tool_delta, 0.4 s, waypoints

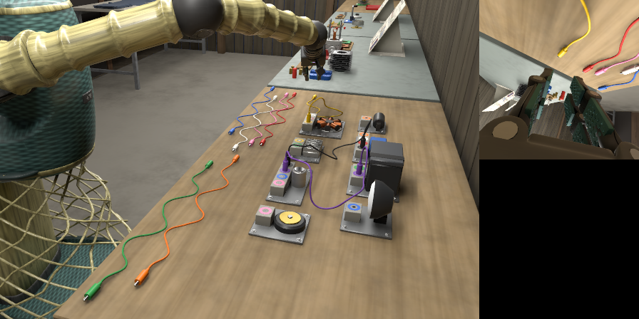R 265 384 1498, 16 68 71, -99 10 12, 30. Base. Camera 501, 0 44 90, 100 0 0

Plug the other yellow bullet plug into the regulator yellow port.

R497486563504484519500 B500500500
